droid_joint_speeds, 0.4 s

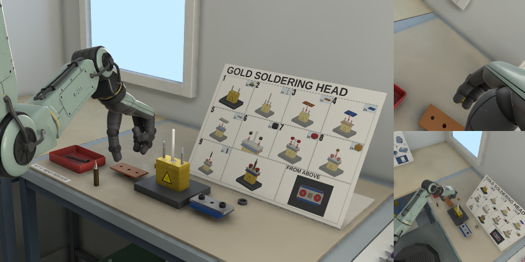R joints -36 3 103 -15 -73 25, 522 275 927, 0 0 -100, 98 19 0, 55, tips 20 19 149, 31 93 150, 8 93 149, -13 48 80. Torso joints 787. Camera -101 -682 1360, 63 71 -32, 76 -65 4

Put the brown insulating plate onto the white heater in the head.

[0.00, -0.02, -0.24, -0.03, 0.25, 0.08, 0.58, 0.000, 0.013, 0.000, 0.000, -0.012, 0.000, 0.000, -0.011, 0.000, 0.000, 0.000, 0.000, 0.000]
